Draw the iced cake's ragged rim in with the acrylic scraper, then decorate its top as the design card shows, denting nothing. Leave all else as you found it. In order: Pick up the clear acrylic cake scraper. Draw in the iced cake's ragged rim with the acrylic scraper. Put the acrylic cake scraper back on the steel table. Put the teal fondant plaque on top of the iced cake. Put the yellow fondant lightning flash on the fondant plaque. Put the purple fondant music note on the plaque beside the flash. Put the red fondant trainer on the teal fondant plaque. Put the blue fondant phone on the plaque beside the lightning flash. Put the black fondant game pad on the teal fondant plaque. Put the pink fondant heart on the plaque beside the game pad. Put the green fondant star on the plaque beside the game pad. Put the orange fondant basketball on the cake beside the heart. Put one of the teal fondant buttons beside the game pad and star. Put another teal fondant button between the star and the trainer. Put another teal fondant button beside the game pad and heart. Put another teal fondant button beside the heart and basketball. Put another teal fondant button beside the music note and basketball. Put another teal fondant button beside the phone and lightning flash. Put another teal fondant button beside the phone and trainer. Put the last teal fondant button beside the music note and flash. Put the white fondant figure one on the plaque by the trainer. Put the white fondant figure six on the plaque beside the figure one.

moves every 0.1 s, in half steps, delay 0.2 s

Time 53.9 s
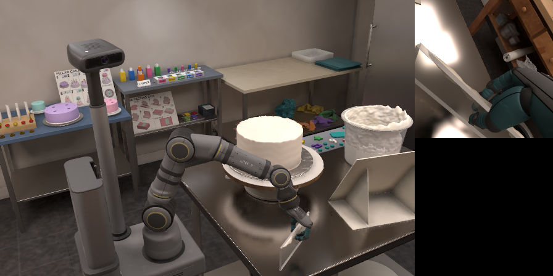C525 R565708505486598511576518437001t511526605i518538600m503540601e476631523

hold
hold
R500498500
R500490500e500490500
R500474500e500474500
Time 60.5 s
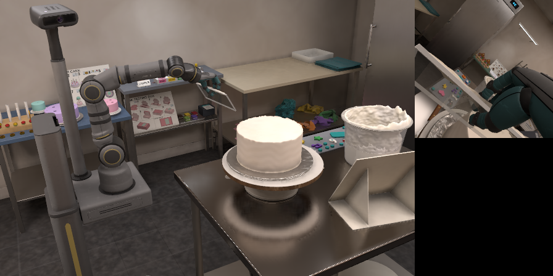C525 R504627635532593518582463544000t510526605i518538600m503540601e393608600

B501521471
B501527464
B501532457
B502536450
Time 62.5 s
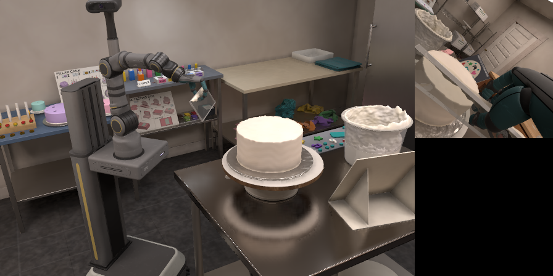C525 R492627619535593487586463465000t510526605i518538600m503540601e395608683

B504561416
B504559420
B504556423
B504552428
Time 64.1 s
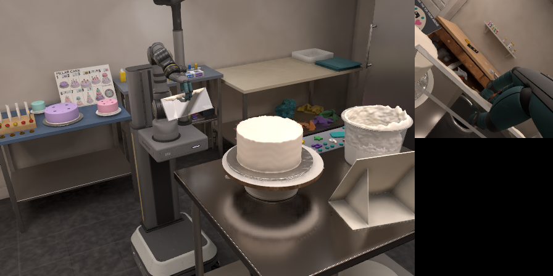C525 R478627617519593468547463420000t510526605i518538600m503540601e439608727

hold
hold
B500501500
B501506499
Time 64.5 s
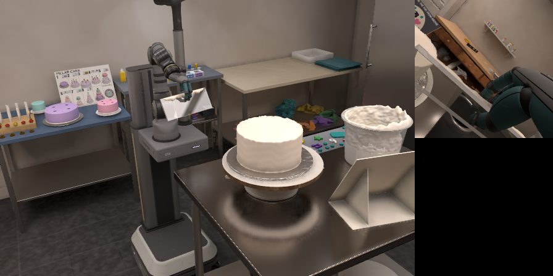C525 R478627617519593468547463420000t510526605i518538600m503540601e439608727

B504516499
B507527498
B509539498
B511548497
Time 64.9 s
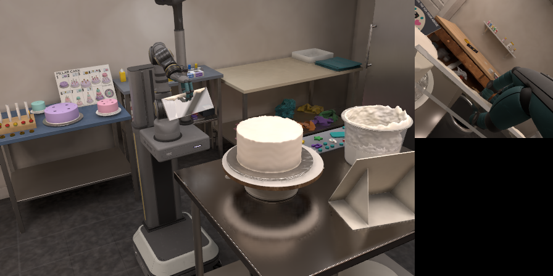C525 R481627618519593468546463420000t510526605i518538600m503540601e442608727

B513556496
B515562495
B516568495
B517571495
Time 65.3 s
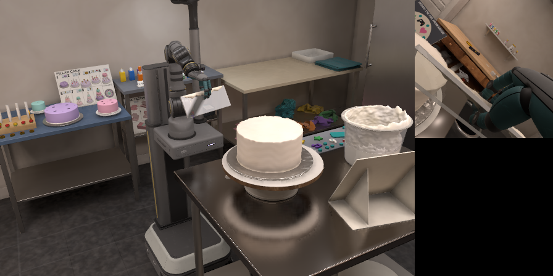C525 R500627622519593468546463419000t510526605i518538600m503540601e460608731

B517571495
B517570495
B516567495
B515562495
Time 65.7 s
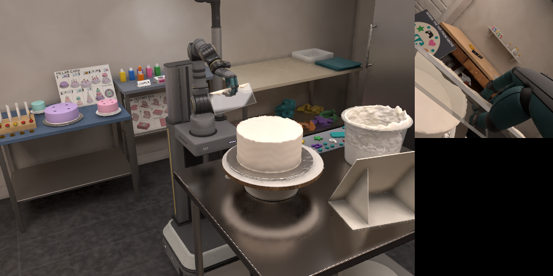C525 R527627627518593468545463419000t510526605i518538600m503540601e487608737

B513554496
B511546497
B508537497
B506526498
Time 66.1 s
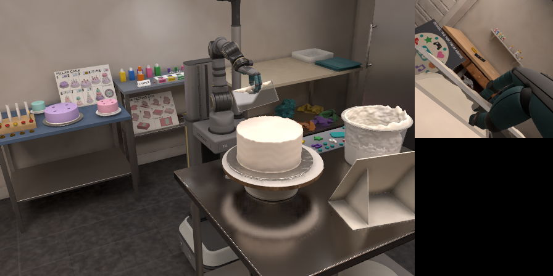C525 R549627632518593468544463418000t510526605i518538600m503540601e512608742

B503515499
hold
hold
hold
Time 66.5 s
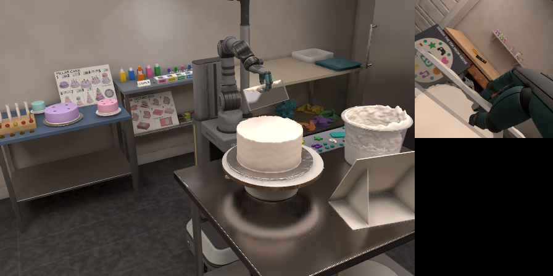C525 R558627634518593468543463418000t510526605i518538600m503540601e524608745

hold
hold
hold
hold
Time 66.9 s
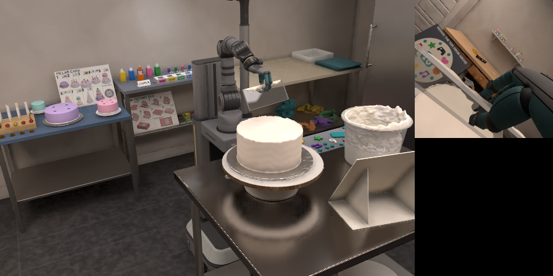C525 R558627634518593468543463418000t510526605i518538600m503540601e524608745

R506502478
R514506458
R523512430500498500500
R530514413500496498500
R536518393
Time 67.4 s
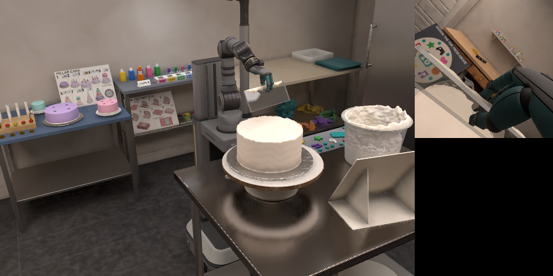C525 R559628630518593468543463418000t510526605i518538600m503540601e524607742

R540522380498496498500
R541528376498496498500
R538528382
R535528395498498498500
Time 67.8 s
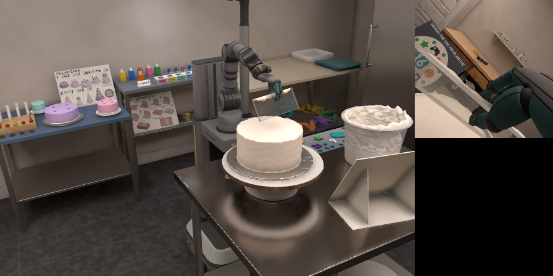C525 R566631611519593468545463419000t510526605i518538600m503540601e529609725

R531524408498498498500
R526520424
R519516439498498498500
R511508461
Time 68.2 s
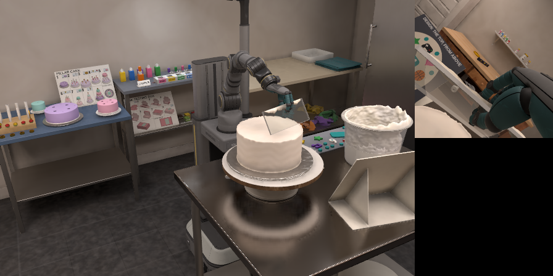C525 R572636593520593468547463420000t510526605i518538600m503540601e534617705

hold
hold
hold
hold
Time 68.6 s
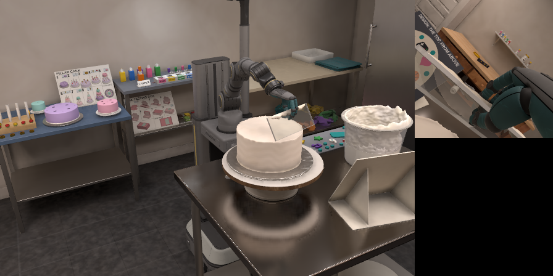C525 R574638586521592468547462420000t510526605i518538600m503540601e536624695

hold
hold
R500498502
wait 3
R498512500
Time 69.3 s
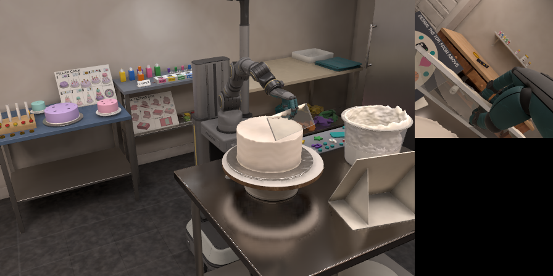C525 R574638587521592468547461421000t510526605i518538600m503540601e536623696

R498522500500502498500
R495528505
R491526508
R490520510
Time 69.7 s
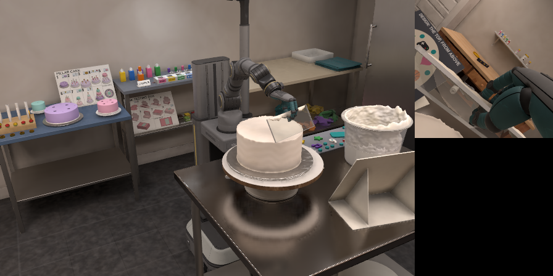C525 R574640587521592467546461420000t510526605i518538600m503540601e535623696

R492516510
R492510512
R487508517
R480502524
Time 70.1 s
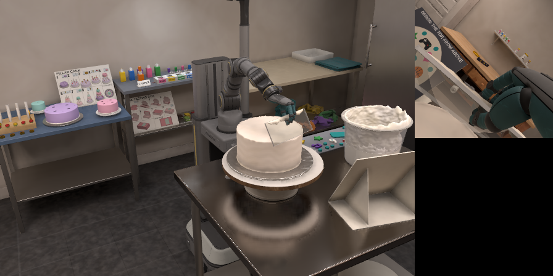C525 R573644588521592467546461420000t510526605i518538600m503540601e534620699

R476500531
R472500536
R471500540
R471500538
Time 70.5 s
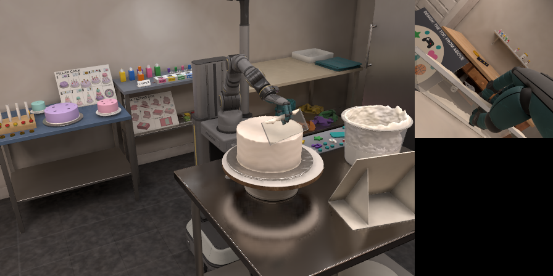C525 R569645593521592467546461420001t510526605i518537600m503540601e532617704

R472498536
R480500524
hold
hold
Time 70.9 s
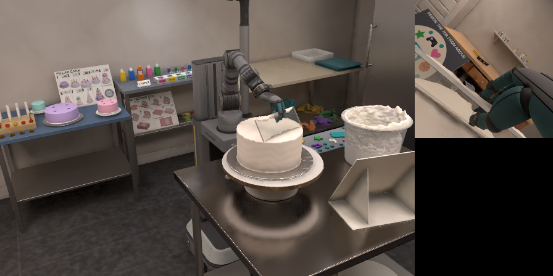C525 R565645599521592467546461420000t510526605i518537600m503540601e530613711

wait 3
R500500498
hold
hold
R493490505
R492482510500498500500
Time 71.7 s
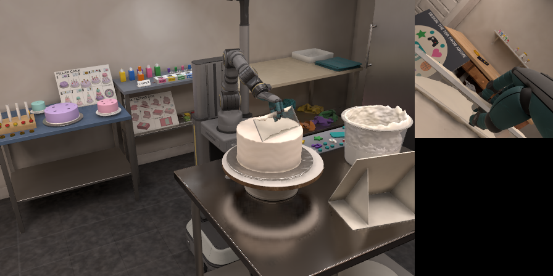C525 R564645600521592467546461420000t510526605i518537600m503540601e529612713

R507478503498490498500
R531480490495480497500
R554488473493468495500
R564494463493462493500
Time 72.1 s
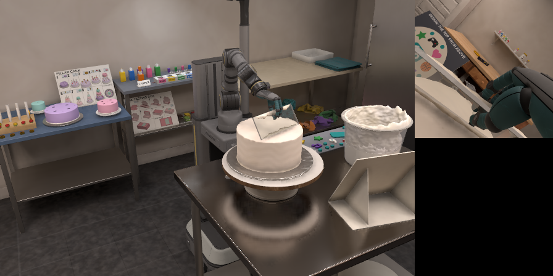C525 R563643601522592467547461421000t510526605i518537600m503540601e529612713

R562500461492462491500
R553504467494468491500
R529512482495480495500
R507518496497490496500
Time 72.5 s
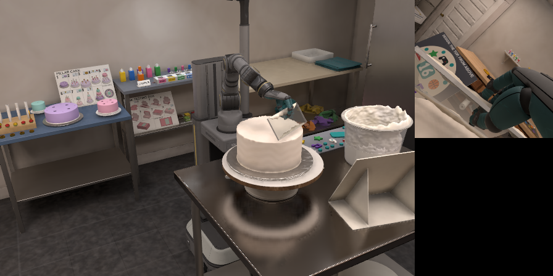C525 R574641596531590469561456434000t510526605i518537600m503540601e529617703

R493518507
R489514508
R487510509
R484506511
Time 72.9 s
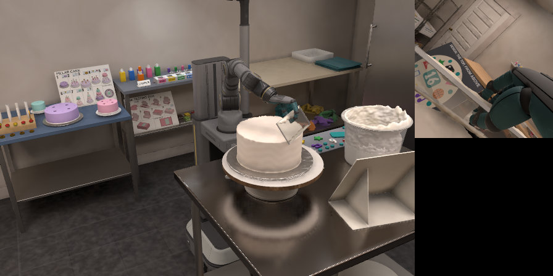C525 R577644594537588471566453441000t510526605i518537600m503540601e529620698

R475504517
R468502523
R460500526
R459500528
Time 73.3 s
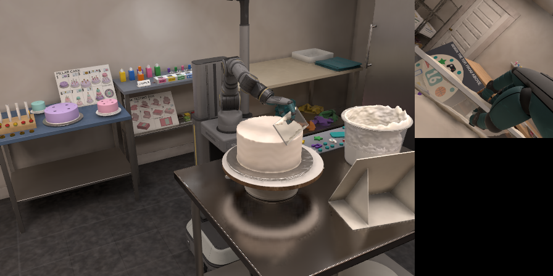C525 R575646596537588470565453441001t510526605i518537600m503540601e527619701

R461500528
R462498526
R468490523
R475482519500498500500
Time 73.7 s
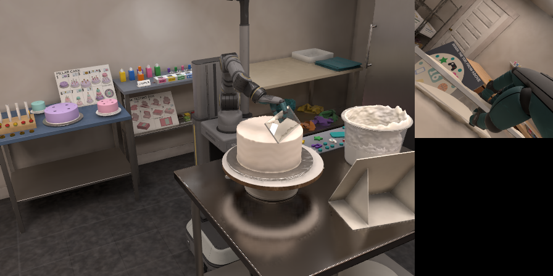C525 R568646601537588470565453441001t510526605i518537600m503541601e525615706

R494478513497488496500
R516484509496476493500
R538492505494462489500
R548496505493454485500
